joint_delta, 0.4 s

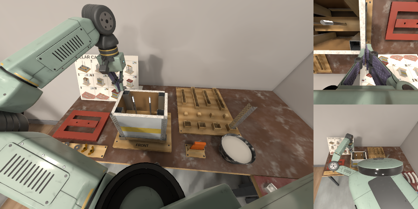R joints -58 109 66 103 65 108 149, 660 21 225, 0 0 -100, 37 93 0, 1. Torso joints 611. Base. Head -17 47. Camera 232 -24 528, 65 -20 -73, -30 -95 0

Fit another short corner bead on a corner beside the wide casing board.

R500500500500500500500515 B500500500
